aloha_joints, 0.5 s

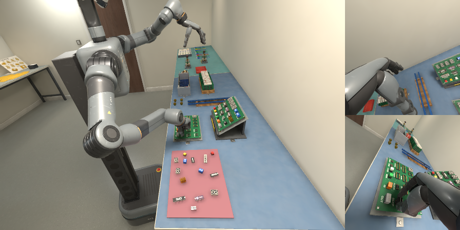R joints -9 66 -41 130 36 -35 2, 366 -176 899, 1 2 -100, 62 79 2, 3, tips 17 32 124, 24 57 125, 6 45 64, -13 42 57. L joints 74 60 -45 123 66 -98 71, 551 95 1322, 0 0 -100, -100 0 0, 96, tips 17 13 122, 29 -106 123, 6 -107 125, -18 -107 121. Torso joints 803. Base. Camera 221 -877 1509, 11 82 -56, 97 -22 -12
[1.289, 1.047, -0.790, 2.143, 1.144, -1.709, 1.243, 1.00, 0.017, 0.013, 0.122, 0.029, -0.106, 0.123, 0.006, -0.107, 0.125, -0.018, -0.107, 0.121, -0.156, 1.158, -0.724, 2.269, 0.626, -0.606, 0.043, 0.03, 0.017, 0.032, 0.124, 0.024, 0.057, 0.125, 0.006, 0.045, 0.064, -0.013, 0.042, 0.057, 0.803, 0.000, 0.000, 0.000]

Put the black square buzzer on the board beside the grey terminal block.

[1.288, 1.047, -0.789, 2.144, 1.144, -1.709, 1.243, 1.00, 0.017, 0.013, 0.122, 0.029, -0.106, 0.123, 0.006, -0.107, 0.125, -0.018, -0.107, 0.121, -0.147, 1.145, -0.738, 2.241, 0.637, -0.586, 0.026, 0.00, 0.019, 0.043, 0.121, 0.023, 0.046, 0.121, 0.006, 0.045, 0.064, -0.013, 0.042, 0.057, 0.803, 0.000, 0.000, 0.000]
